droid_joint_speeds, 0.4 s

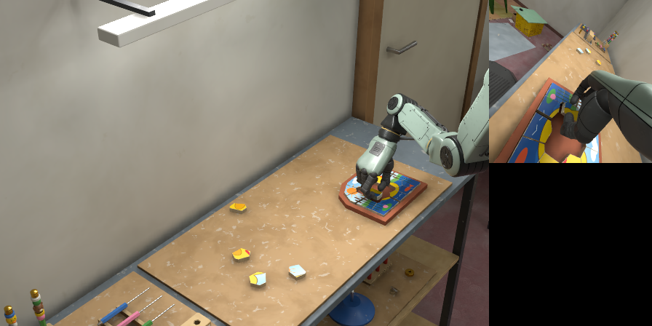R joints 33 19 69 33 -106 -115, 495 -154 45, 0 0 -100, 7 100 0, 13, tips 22 33 129, 23 77 131, 8 54 76, -14 52 67. Torso joints 778. Base. Camera -359 1302 1227, 58 -61 -54, -74 -68 -2

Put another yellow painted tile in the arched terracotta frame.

[0.00, 0.01, -0.10, -0.01, 0.08, -0.04, 1.00, 0.000, 0.000, 0.000, 0.000, 0.000, 0.000, 0.000, 0.000, 0.000, 0.000, 0.000, 0.000, 0.000, 0.000, 0.000, 0.000]
